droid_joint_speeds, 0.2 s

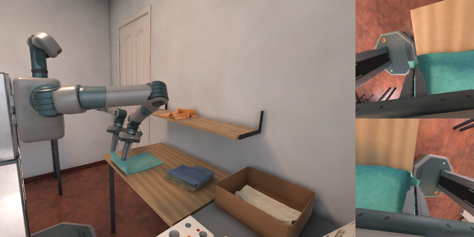R joints 100 30 -125 120 100 -57 -9, 423 -122 100, -26 7 -96, -96 0 27, 4. L joints 76 29 -94 117 90 -82 -2, 425 65 100, -26 -7 -96, 97 0 -26, 4. Torso joints 683. Base. Camera 11 -1108 564, 64 75 -19, 76 -64 4

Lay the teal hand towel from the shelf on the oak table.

[-0.10, 0.01, 0.04, -0.17, -0.31, 0.02, 0.04, 0.97, -0.02, -0.01, -0.04, -0.15, -0.28, 0.07, -0.13, 0.97, -0.001, 0.000, 0.000, 0.00]
